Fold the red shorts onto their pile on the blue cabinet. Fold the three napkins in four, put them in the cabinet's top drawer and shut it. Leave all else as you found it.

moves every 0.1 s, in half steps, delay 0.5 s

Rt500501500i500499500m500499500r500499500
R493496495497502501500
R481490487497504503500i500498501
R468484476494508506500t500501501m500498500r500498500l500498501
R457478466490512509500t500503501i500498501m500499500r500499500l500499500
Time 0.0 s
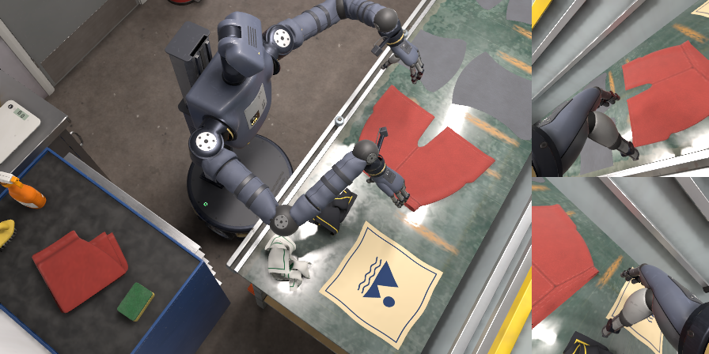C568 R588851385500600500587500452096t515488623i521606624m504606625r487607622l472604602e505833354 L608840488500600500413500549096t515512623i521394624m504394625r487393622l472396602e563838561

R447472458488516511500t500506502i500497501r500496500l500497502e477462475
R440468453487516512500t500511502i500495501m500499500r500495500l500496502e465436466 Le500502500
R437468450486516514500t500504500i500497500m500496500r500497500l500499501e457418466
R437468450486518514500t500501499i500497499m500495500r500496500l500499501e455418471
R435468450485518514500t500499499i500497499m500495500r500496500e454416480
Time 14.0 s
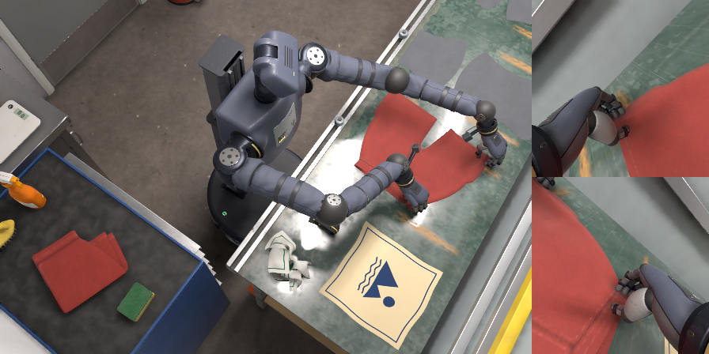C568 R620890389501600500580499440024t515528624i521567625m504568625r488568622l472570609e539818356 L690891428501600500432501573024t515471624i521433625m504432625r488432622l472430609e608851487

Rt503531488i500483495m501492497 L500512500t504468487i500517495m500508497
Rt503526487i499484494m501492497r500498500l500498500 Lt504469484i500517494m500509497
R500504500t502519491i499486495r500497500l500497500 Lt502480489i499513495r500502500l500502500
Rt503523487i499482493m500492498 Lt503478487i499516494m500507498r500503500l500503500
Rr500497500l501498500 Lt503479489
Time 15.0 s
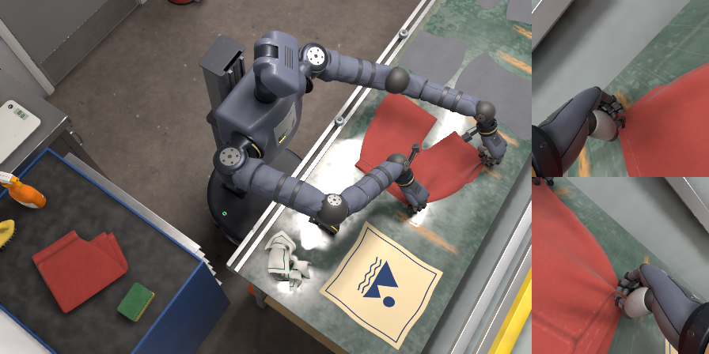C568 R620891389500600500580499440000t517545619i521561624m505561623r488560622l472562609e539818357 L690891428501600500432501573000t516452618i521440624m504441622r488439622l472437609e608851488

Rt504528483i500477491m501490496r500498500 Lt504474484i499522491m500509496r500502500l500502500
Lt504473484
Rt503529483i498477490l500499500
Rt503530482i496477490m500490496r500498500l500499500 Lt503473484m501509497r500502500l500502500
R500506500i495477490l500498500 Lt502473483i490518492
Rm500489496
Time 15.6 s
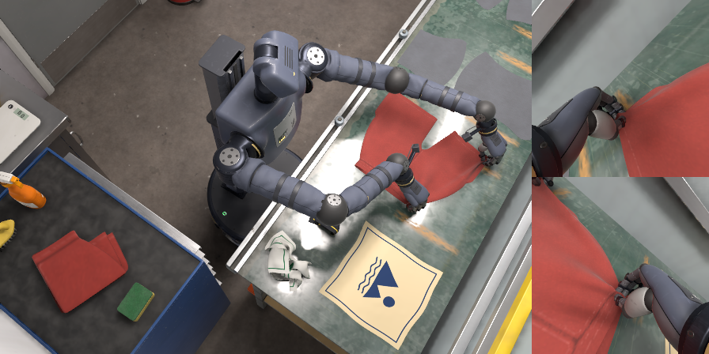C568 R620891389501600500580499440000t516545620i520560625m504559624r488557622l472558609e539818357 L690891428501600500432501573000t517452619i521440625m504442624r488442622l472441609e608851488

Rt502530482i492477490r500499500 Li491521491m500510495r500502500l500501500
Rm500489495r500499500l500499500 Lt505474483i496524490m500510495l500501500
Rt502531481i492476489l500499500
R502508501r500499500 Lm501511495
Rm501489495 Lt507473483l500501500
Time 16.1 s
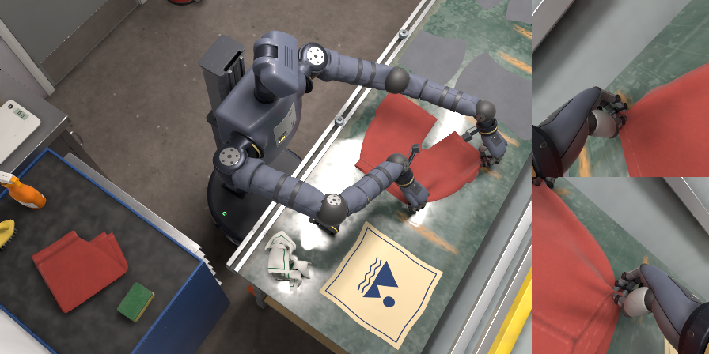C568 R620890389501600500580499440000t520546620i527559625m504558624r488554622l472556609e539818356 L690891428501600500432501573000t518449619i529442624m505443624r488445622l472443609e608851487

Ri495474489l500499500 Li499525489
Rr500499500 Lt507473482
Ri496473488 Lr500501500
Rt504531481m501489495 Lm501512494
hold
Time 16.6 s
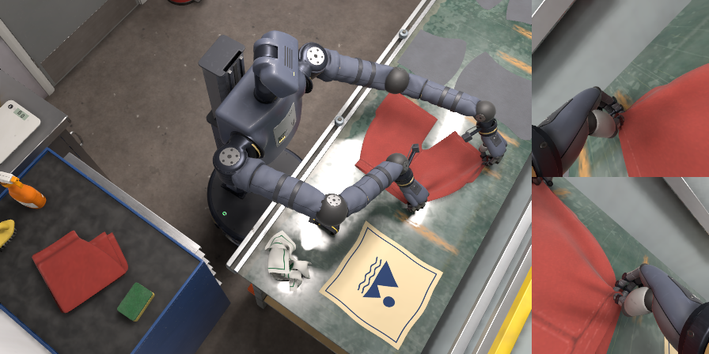C568 R620890389501600500580499440000t518546621i525560626m503557624r488553622l472555609e539818356 L690891428501600499432501573000t514449619i521441625m503443625r488447622l472445609e608851487

R501508498i498472487r500499500l501499500 L499510504
R498504499i498471487 L497502508500500500500
R495498502500500500500 L494490511
R494490506499500497500m502488494l500499500 L486474514498498499500
R488480509497498497500t504531480 L481458519497498497500
R485474512496498494500r500499500 L476452526495500496500
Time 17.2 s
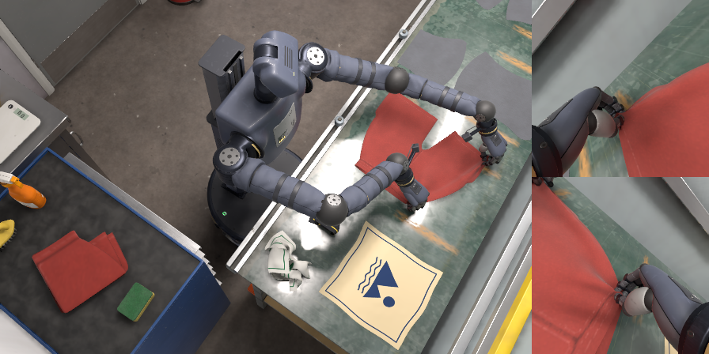C568 R620890390501600500580499440000t517547621i521561626m503556625r488552622l472554609e539818356 L690891428501600499432501573000t514449619i522441626m503442625r488448622l472445609e608851487

R485474514496500494500 L474450527495500496500
R484476516496500494500 L471454528495500496500
R484476516496498494500 L470454530495500496500
R482476515498498495500 L468456531495500496500
R481478517498500495500e497474503 L468456531495498496500
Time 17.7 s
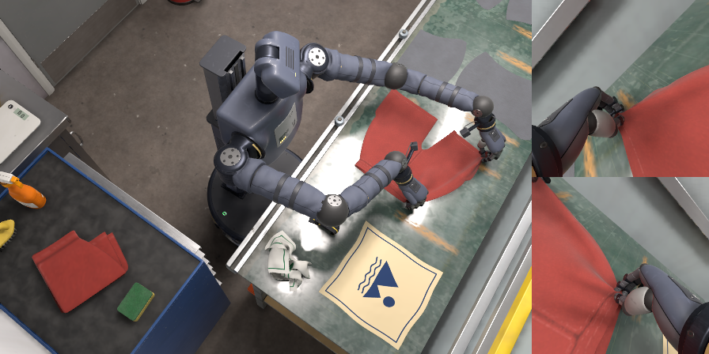C568 R619888391502600499580498440000t517548621i522561627m504557625r488551622l473552609e539816356 L687886431502600498431503573000t514449619i522441626m503442625r488448622l472445609e607853495

R481478517496500494500e498474506 L465458532495498496500
R481480519495498496500 L466460535495500496500
R481480517496498494500 L465462534495500496500
R481480519496498494500 L465462534495500496500
R479480518496500494500 L465462534495500496500
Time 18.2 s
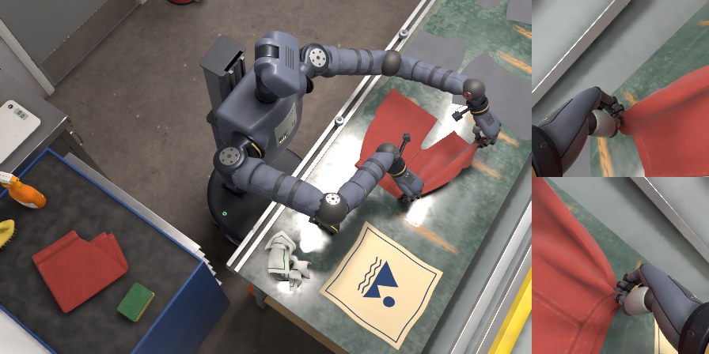C568 R615882394507600495581491441000t517548621i522561627m505557625r488550622l472552609e537812355 L681874438506600494431509572000t514449619i522441626m503442625r488448622l472445609e604853509

R479480518498500495500 L464462536495500496500
R479482518497498497500 L461464537495500496500
R479482518497498497500 L461466537495498496500e470472560
R478482520496498494500 L460468537497498497500
R478486520496500494500e503504503 L459476538497500497500
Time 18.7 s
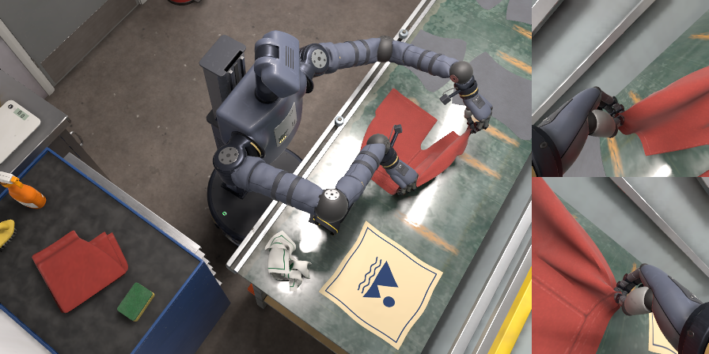C568 R610876399513599491581484443000t517548621i522561627m505557625r488550622l472552609e537806356 L670862447511599489431516571000t514449619i522441626m503442625r488448622l472445609e600851524

R477494522497500497500e506522500 L459490543495500496500
R477502522497498497500e508534496 L460502541495500496500
R481504519498498495500e508532501 L463510533497500497500
R481506517498500495500e508530501 L465514528e436342549
R479508516497500497500e509534505 L465518528497500497500
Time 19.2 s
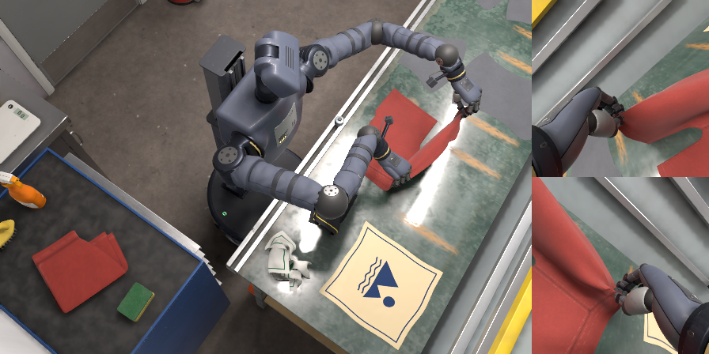C568 R605871404518598488580478445000t517548621i522561627m505557625r488550622l472552609e537803358 L660853457516598485431522569000t514449619i522441626m503442625r488448622l472445609e592845539

R479510518497498497500e509538505 L464522536495500496500
R480510521496498494500e509542505 L462526542492500497500
R478512520496500494500e509548505 L459530543493498495500
R478514520496500494500e508548507 L461532539495498496500
R479516518496498492500e509546512 L462534535495500496500
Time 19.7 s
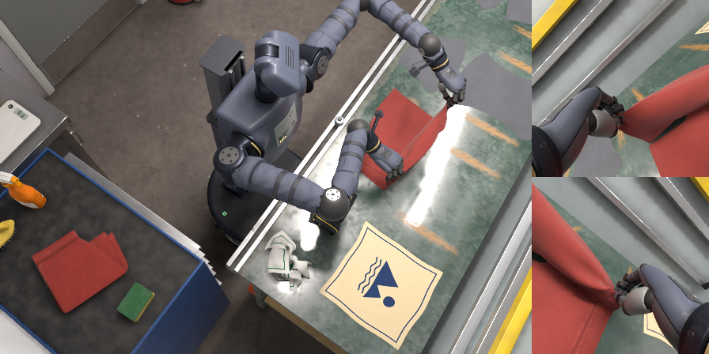C568 R599870410523596485580473446000t517548621i522561627m505557625r488550622l472552609e539810358 L650853467519596482432526569000t514449619i522441626m503442625r488448622l472445609e577818557

R479516518496498492500 L464536536496500494500
R481516519496498494500 L464536536496498494500
R481516519496500494500e503556516 L462536535495498496500
R481518519496500494500e499578515 L463540533495500496500
R480520514496498494500e498560516 L466544530495500496500
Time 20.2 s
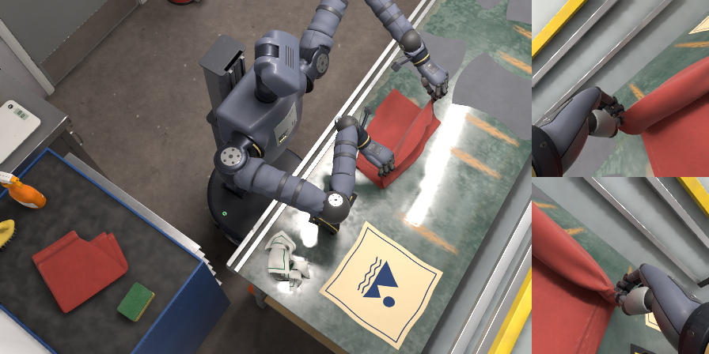C568 R594873415527595482579468448000t518548621i522561627m505557625r488550622l472552609e541822359 L640860477524594477433533566000t514449619i522441626m503442625r488448622l472445609e562795560

R482520515494498494500e504526518 L468546529495500496500
R484520516496500494500e509500522 L471546528495500496500
R487520512496500494500e510484519 L474544525497498497500
R491516507e509480516 L481538519497498497500
R492512506499498497500e507482515 L485528514499500497500
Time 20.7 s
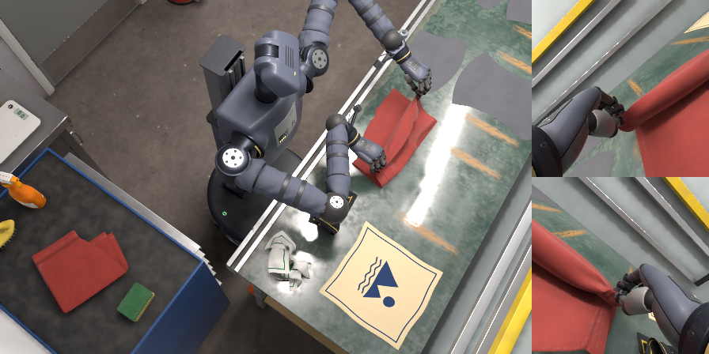C568 R589878420533592479577461450000t518548621i522561627m505557626r488550622l472552609e542835363 L630870487529592472434540564000t514449619i522441626m503442625r488448622l472445609e549802567

R495510502 L491518507
L497508503500500500500
R498500499
hold
hold
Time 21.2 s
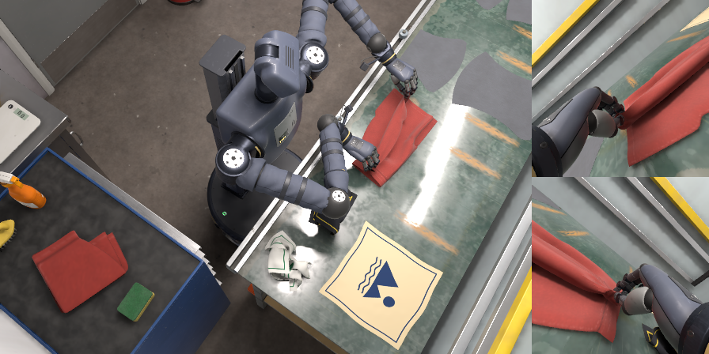C568 R585883423538589476576455453000t518548621i522561627m505557626r488550622l472552609e544835368 L623882494533589468436546561000t514449619i522441626m503442625r488448622l472445609e540814571

hold
R497502503497500497500e506484513 L497502503499500497500
R493504508496500494500e512470527 L494504504497500497500
R490504509498500495500e511468529 L494504506495500496500
R488504509498502495500e508470531 L493504508495500496500e482516502
R489504507498502495500e510470531 L494504506496500494500e482514504
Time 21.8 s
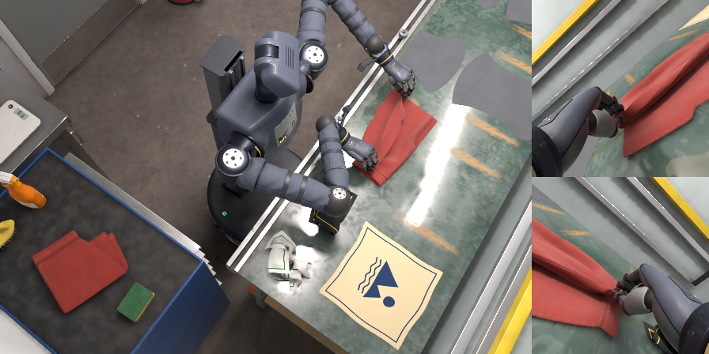C568 R584884424539589476576454453000t518548621i522561627m505557626r488550622l472552609e544835369 L622884495533589468436546561000t514449619i522441626m503442625r488448622l472445609e539815571

R491504507497500497500e507474528 L494504506496500494500e487512502
Re506482519 Le494506500
R497500501498500499500
hold
hold
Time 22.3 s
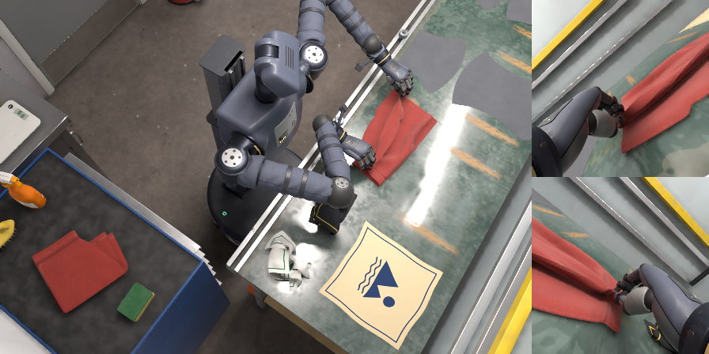C568 R583885425542587474574451454000t518548621i522561627m505557626r488550622l472552609e547828375 L621885496535587466437549560000t514449619i522441626m503442625r488448622l472445609e536817572

Rt503530481 L498500499t506475485i498524490m502511495
Rt502522488i498475490m500490495r500502500l500501500 Lt505481490i498519492m502509496
Rt499503499i498487496m499496498r499506500l500505500 Lt504485493i499517494m501508497
Rt498489503i501495498m499500499r500508500 Lt504492496i499514495m501506497r500499500l500499500
Rt498487504m500502500l500506500 Lt502505502i499507498m501503499r499496500l500496500
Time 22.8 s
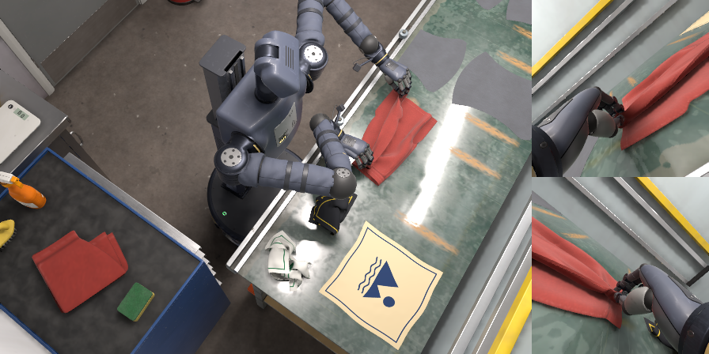C568 R581885426544585472572448455000t518548621i522561627m505557626r488550622l472552609e548824379 L620886497538585464439552559000t514449619i522441626m503442625r488448622l472445609e534818572

Rt496487503l500505500 Lt501514504i498503499m501501499r500494500l500495500
Rt497492502i501498499 Lt501515504i499502499l500495500
Rt499497500 Lt501514503r500497500
Rt500499500i500504500m500503500r500503500l500503500 Lt500510501i500497500m500496500r500496500l500496500
L500498500t500504500
Ri499504501
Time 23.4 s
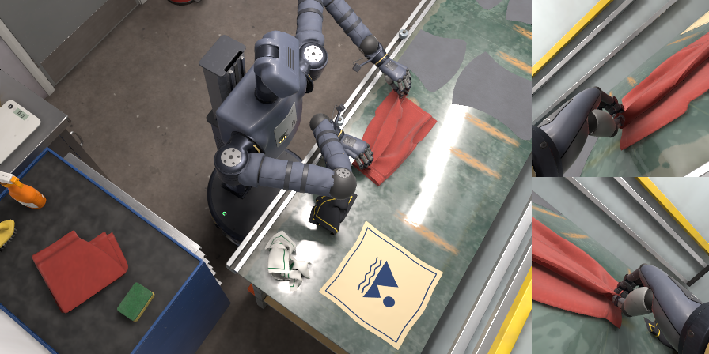C568 R581885426544585472572448455003t517539623i521558626m504557625r488557622l472557609e548824379 L620886496538585464439552559000t514450620i522440626m504442626r488447622l472444609e534819572

Lt500499500
Rt501498499i500503500m500503500r500504500l500503500 Lt500502500i500496500m500497500r500497500l500497500
hold
R500498500t500498500 Li500497500
Ri500501500
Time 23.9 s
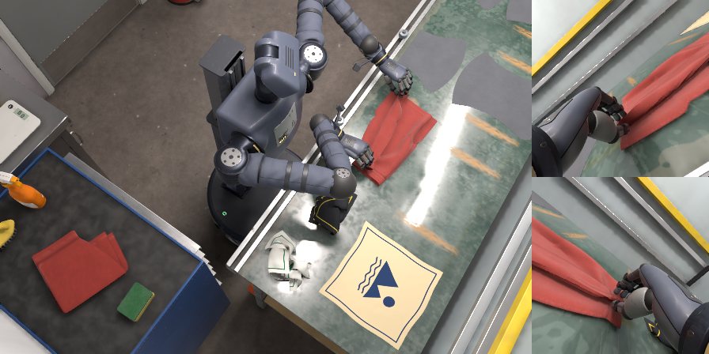C568 R581885426544585472572448455012t514533625i522559625m504560625r488560622l472562609e548824379 L620886497538585464438552559013t515468624i521441625m504440625r488440622l472438609e534818572

Rt500496500i500503500m500503500r500503500l500504500 Lt500503500i500497500m500497500r500497500l501497500
Rt500497500 L500498500r500497500
Rl500503500
Ll500499500
R500498500t500497500i500503500m500504500r500503500l500503500 L498498499t500503500i500497500m500497500r500497500l500496500
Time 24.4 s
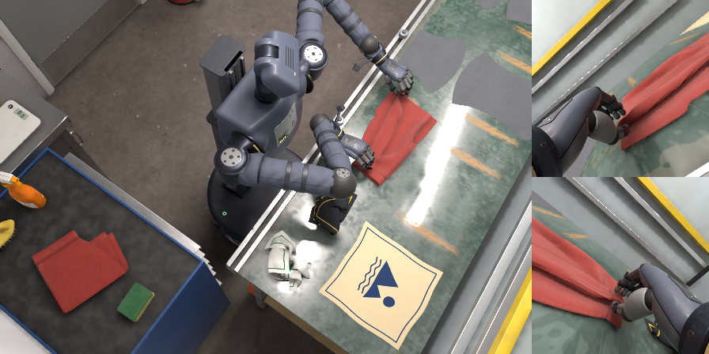C568 R581885426544585472572448455018t515530624i521563625m504563625r488564622l472566609e548824379 L620885497538585464438552559019t515470624i521436625m504436625r488436622l472434609e534818572

R498496499502500501500t500497500 L498496499501500503500r500497500
R496492501503500503500t500496500i500504500r500503500l500503500 L497492503503500503500t500504500i500496500m500496500r500496500l500496500
R493486502502500505500t500496500i500504500m500504500r500504500l500504500 L494488506505500504500t500504500i500496500m500496500r500496500l500496500
R490480503504500506500t500496500i500504500 L491482507504500506500t500504500i500496500m500496500r500496500
R491476501504500506500t500495500i500505500m500505500r500505500l500505500 L491476507504500506500t500505500i500496500m500495500r500495500l500495500
R494472500504498508500 L495472507506500506500i500497500l500497500
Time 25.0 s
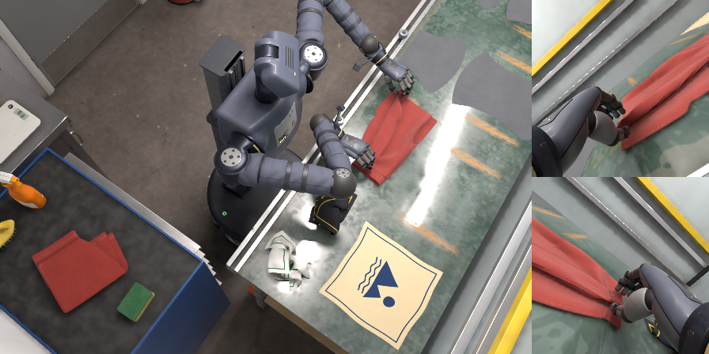C568 R582885426544585472572448455025t515527624i521567625m504567625r488568622l472570609e548824379 L620885497538585464439552559025t515473624i521433625m504433625r488433622l473431609e534818572

R497468497506496513500e490492469 L499468504509500510500
R501464492509494516500e485502452 L503462499512500513500e510454484
R503458484510492519500e480506442 L505456498514500514500e531392454
R502450482510490519500e478494443 L511442500517498517500e544352422
R504442478510490519500 L511436493519498519500e548338394
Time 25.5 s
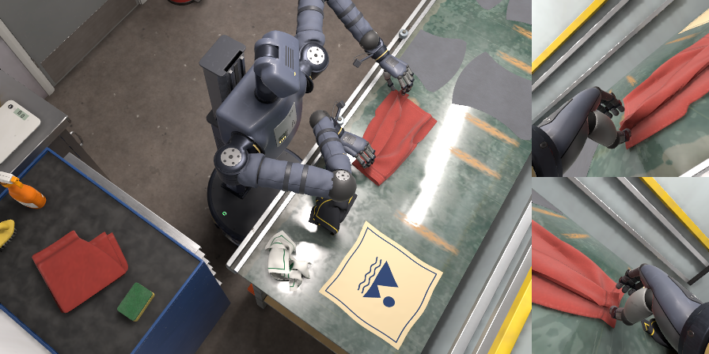C568 R580881427540588475575453453037t515521624i521573625m504573625r488573622l472575609e547822376 L618881498534588467436547561037t515479624i521427625m504427625r488426622l473425609e534809570

R505440474510492519500e474460453 L510436489516500516500
R505448479509494516500e475444463 L510446491511502512500
R505456485507494511500e474438472 L508458494509502510500e510436423
R505460487505494510500e474442478 L508464496507500509500e490474467
R505462487505496510500e475448481 L507464498506500506500e478496501
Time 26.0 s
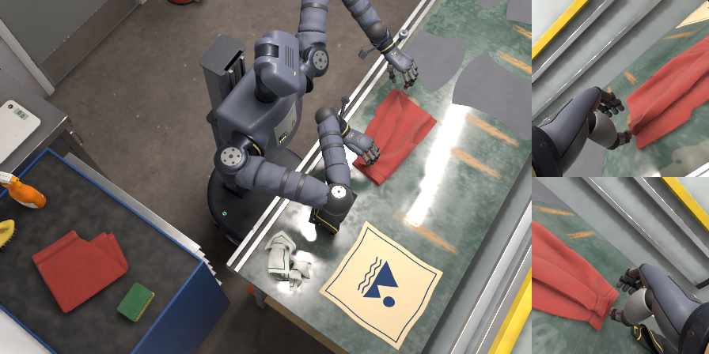C568 R579870425528595484583468455041t515519624i521575625m504575625r488576622l472578609e543821364 L619871500524594477432533565041t515481624i521425625m504425625r488424622l473423609e540784560

R504468489504498508500e480466484 L506468500504498506500e478504514
R503482492 L504482499503498503500e488504509
L503494499e497502503
Le499500502
R500500500
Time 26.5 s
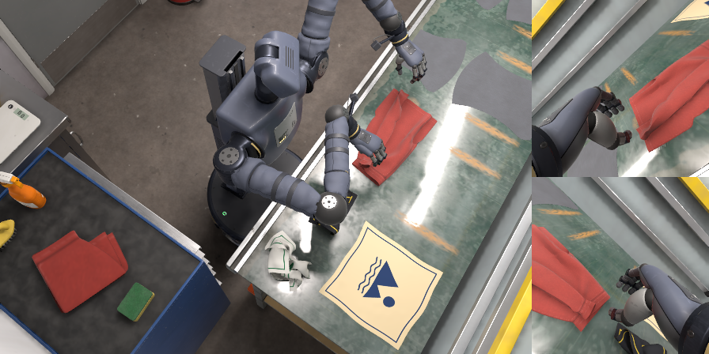C568 R580858420516598492589482458041t515519624i521575625m504575625r488576622l472578609e536807354 L620858498513598488429517569041t515481624i521425625m504425625r488424622l473423609e545760538

hold
hold
R506502506503498503500t500498500i500501500m500501500r500501500l500501500 L501502492501500503500t500502500i500499500m500499500r500499500l500498500
R514506514504498506500t500496500i500503500m500503500r500503500l500504500 L503506484504500506500t500504500i500496500m500497500r500497500l500496500e517494487
R522512521505498510500 L506512477507498509500e528494480
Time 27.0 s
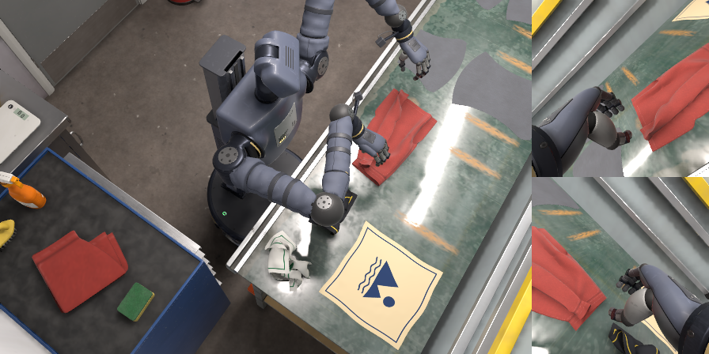C568 R581853418512599494590487459041t515519624i521575625m504575625r488576622l472578609e534803352 L622853498509599491428513569041t515481624i521425625m504425625r488424622l473423609e542760539

R527516526504498512500t501497500i500503500m500503500r500503500 L508516471509498510500t500504500i500496500m500497500r500496500l500497500e535492474
R530522530505498515500t501496500i500504500m500504500r500504500l500503500 L508522467511498510500t501504500i500496500m500496500r500496500l500497500e543490469
R530526530507498515500l500503500 L506526464512498513500r500496500l500497500e549492464
R526532528507498517500t500495500i500505500m501505500r500505500l501504500 L505532468512498513500t500505500i500496500m500495500r500495500l500495500e551496463
R525534526507498517500l500503500 L506536472512496513500i500497500r500497500e551500465
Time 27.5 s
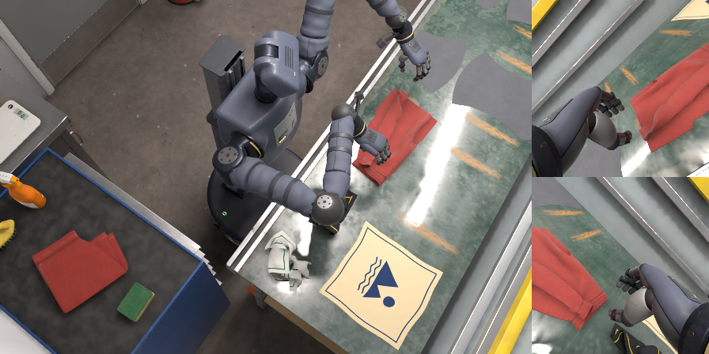C568 R581853419510599496591489460043t515518624i521576625m504576625r488576622l472578609e534804353 L621853497508599492428511569043t515482624i521425625m504424625r488424622l473422609e544759538

R520538522507498515500t500494500i499506500m500506500r500506500l500505500 L504538476510496514500t500505500i500495500m500495500r500495500l501498500e552504466
R517540519507498515500t500497500i499503500m500503500r500503500l500503500 L503540480510498514500i500497500r500497500l500498500e551506465
R511544512507498517500t500494500i500506500m500506500r500506500l501503500 L501542485512498513500t500506500i500494500m500494500r500495500l500495499e551508465
R508544507507498515500t500497500i500503500m500503500r500503500l500502499 L501544490512498513500t500503500i500497500m500497500r500497500l500497499e548512466
R504548506507498511500t500496500i500504500m500504500r500504500l500504499 L502546494507498509500t500504500i500496500m500496500r500496500l500497499e545516474
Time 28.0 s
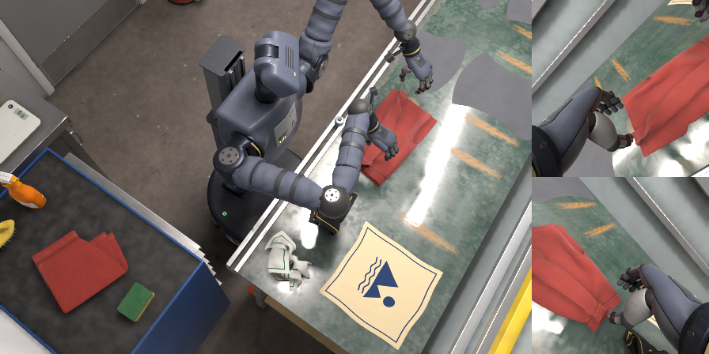C568 R589860428495600501592505462055t515512624i522581625m504582625r488582622l472584609e540809360 L623860488496600504426495568055t515488624i521418625m504418625r488417622l473415609e556757529

R499550504504498506500 L499550497504498506500l500498499e541520480
R495550502 L497550501
R493550502500500500500e503538499 L495550502
R495542502 L495542502
R495530502e499538502 L496530501
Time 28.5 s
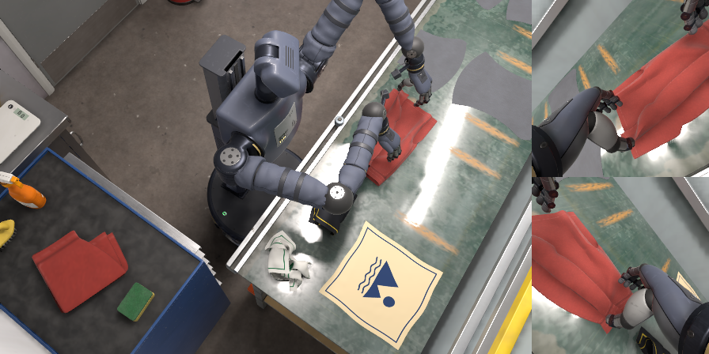C568 R593871432479598508591522464069t515505624i521589625m504589625r488589622l473589609e543817365 L624871484483597515427478564069t515495624i521411625m504411625r487411622l473409609e570759519

R497514501 L497514501
hold
hold
hold
L500500500
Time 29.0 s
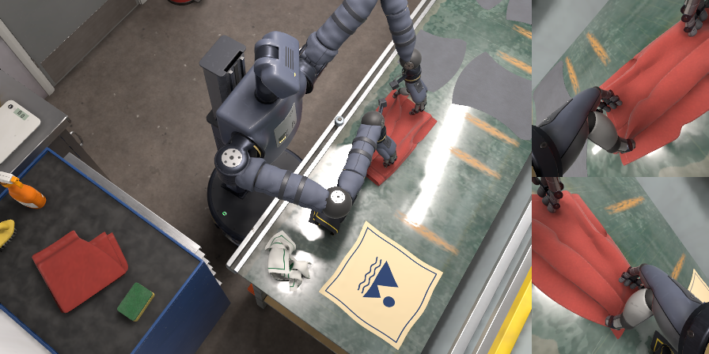C568 R592884433476597509590525466072t515503624i521591625m504591625r488591622l473591608e543826365 L623885484480597516427474563073t515497624i521410625m504409625r487409622l473411609e580765516

hold
R497500501 L497500501
R495500502 L495500502
R490500503 L492500506
R487500506 L487500508
R485500507 L483498511
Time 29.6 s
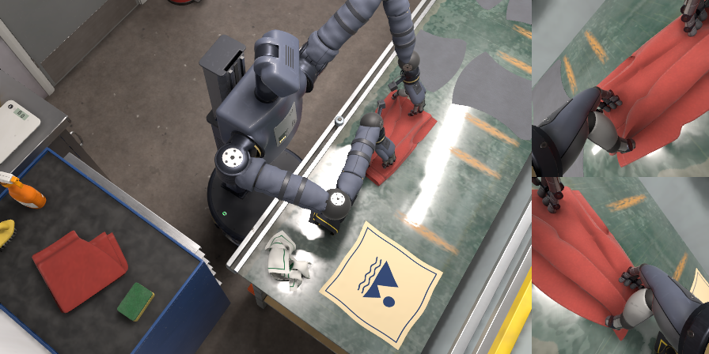C568 R591886433477597509590525465072t515503624i521591625m504591625r488591622l473591608e543830365 L623887484481597516427475563073t515497624i521410625m504409625r487409622l473411609e582766515

R481500510 L481498512
R480500510 L481500512
R480500510 L479500512
R482500509 L480500514
R481498510 L480500514
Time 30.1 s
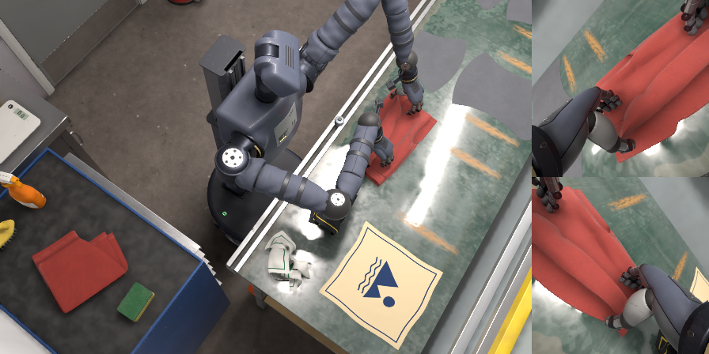C568 R589886434477597509590525465072t515503624i521591625m504591625r488591622l473591608e543830365 L620887485481597516427475563073t515497624i521409625m504409625r487409622l473411609e581765516

R481498510 L480500514
R480500510 L479500512
R480500508 L481498512
R483500507 L483498511
R487500508 L486500510
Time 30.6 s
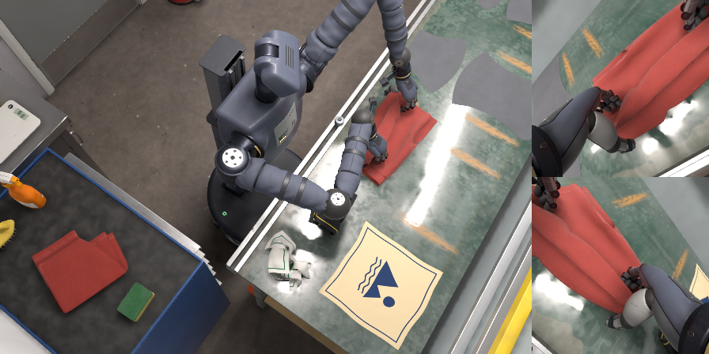C568 R584886437477597509590525465072t515503624i521591625m504591625r488591622l473591608e543830365 L615887489481597516427475563073t515497624i521409625m504409625r487409622l473411609e578764519

R491500507 L489500507
R494500504 L492500504
L497500501
hold
hold
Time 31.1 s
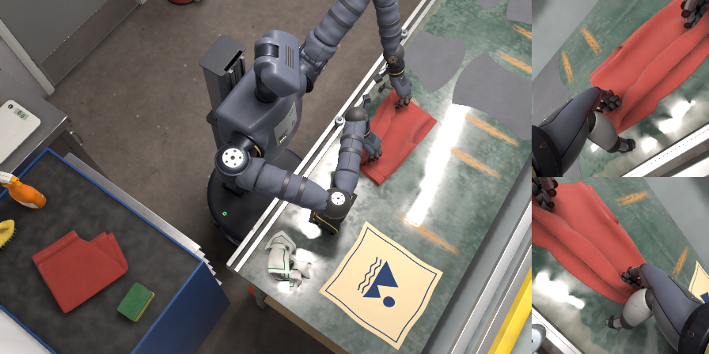C568 R579886439477597509590525465072t515503624i521591625m504591625r488591622l473591608e544831366 L610886492481597516427475563073t515497624i521409625m504409625r487409622l473411609e575763522

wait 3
R493500502 L494500504
R488500504 L488500509
R482500509 L483500513
R478500509e502496505 L479500518
R475500510e504492508 L476500519
R474498512e502498505 L474498519
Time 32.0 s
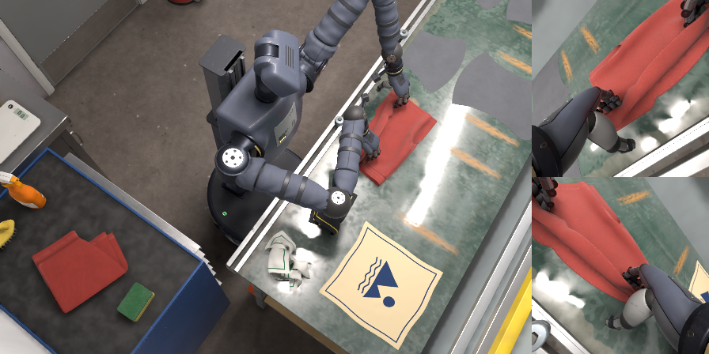C568 R578886440477597509590525465072t515503624i521591625m504591625r488591622l473591608e544831366 L609887493481597516427475563073t515497624i521409625m504409625r487409622l473411609e574763523

R476498513 L476498519
R477500511 L477500517
R480502510 L479500516
R480500508 L481500512
R482500509 L483500511
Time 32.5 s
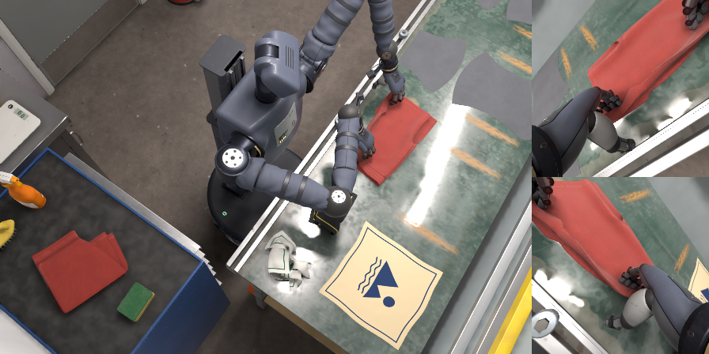C568 R573886442477597509590525465073t515503624i521591625m504591625r488591622l473591608e544830367 L604887497481597516427475563073t515497624i521409625m504409625r487409622l473411609e570763526

R483498507 L485498512
R485498505 L488498511
R488494504 L488494509
R490486503 L491486507
R493480502 L494480504
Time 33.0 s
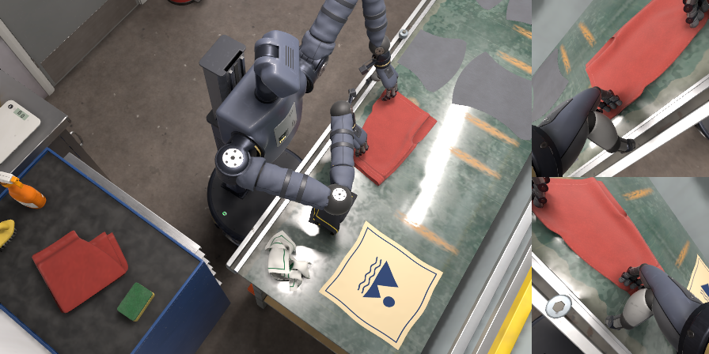C568 R567886445477597509590525465073t515503624i521591625m504591625r488591622l473591608e545831369 L598887502481597516427475563073t515497624i521409625m504409625r487409622l473411609e565762530

R495482502 L495482502
R496484501 L497484501
R501482496498498499500 L504482499499502497500
R507476492499494496500e498478493 L510476495497506497500
R512466485498492493500 L517464493496510494500
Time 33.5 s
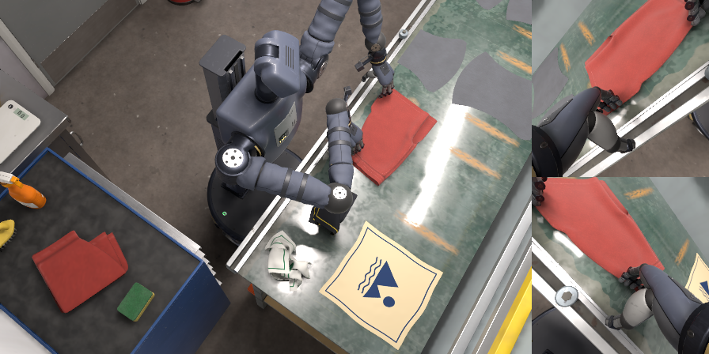C568 R564885447477597509590525465073t515503624i521591625m504591625r488591622l473591608e545831370 L595885504481597516427475563073t515497624i521409625m504409625r487409622l473411609e560761533

R516458480497488490500e491436482 L522456491494514494500
R523452478498486489500e488432474 L528452487492516493500
R528450474498484489500e485456471 L531452485490516492500
R533454471498482489500e482462468 L533456486490518492500
R536460470498480489500e477452464 L535460485490520492500
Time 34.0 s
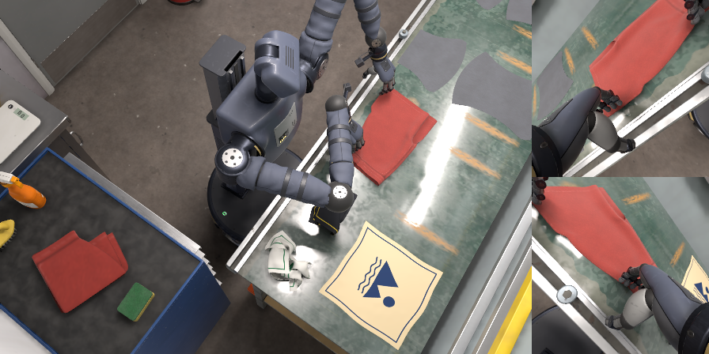C568 R564880446477597508591524466073t515503624i521591625m504591625r488591622l473591608e545827370 L595881504482597516427476564073t515497624i521409625m504409625r487409622l473411609e553759534

R539462469498480489500e475458463 L538460484491520495500
R541464468500480489500e475478462 L538464484491520495500
R543470469500482489500e478494460 L535470485491520495500
R540474470500484489500e481494470 L533476486491518495500
R531482477500486494500e485500476 L525482490493514495500
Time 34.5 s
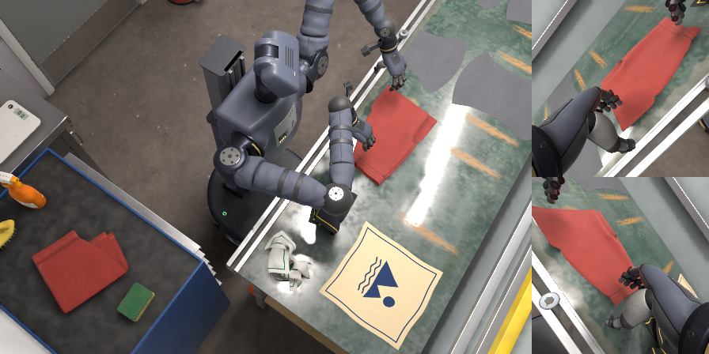C568 R571867440487599503597513480073t515503624i521591625m504591625r488591622l473591608e542814362 L604867501491599510437487577073t515497624i521409625m504409625r487409622l473411609e543764544

R523488483499490496500 L517488493495508496500
R512496489
L503498497500502500500
R500500500
L500500500500500500500
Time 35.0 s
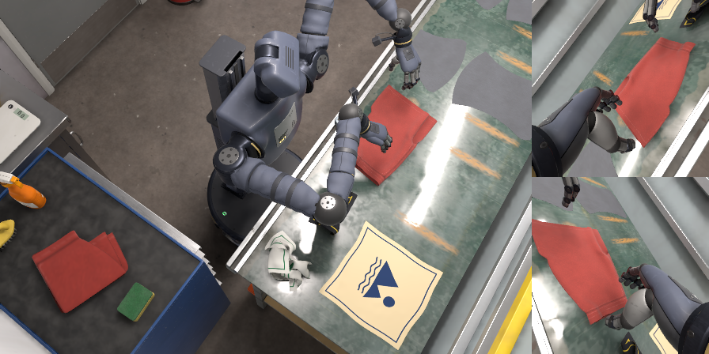C568 R582858431497600501600503497073t515503624i521591625m504591625r488591622l473591608e536808353 L614859496497600503452496588073t515497624i521409625m504409625r487409622l473411609e545773552

hold
R497492501e500490500 L497492501e497494501
R498478499e500476500 L498478499e497480501
R500462500e500464500 L500464500e500466500
R500452500501500498500e500458500 L500452500e498458499
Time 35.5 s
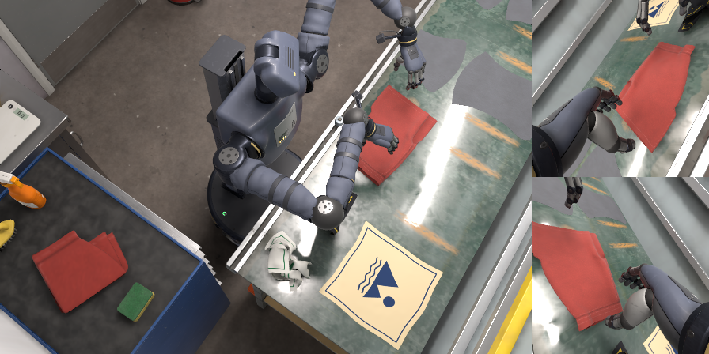C568 R585857429499600500600501502073t515503624i521591625m504591625r488591622l473591608e534808351 L616857495499600501456499590073t515497624i521409625m504409625r487409622l473411609e547776554

R500450500e500454500 L500448500e496456499
R500452500e500456500 L500452500e496456499
R500458500e500458500 L500458500e498460499
R500462500e500462500 L500462500e500462500
R500464500e500464500 L500464500e500462500
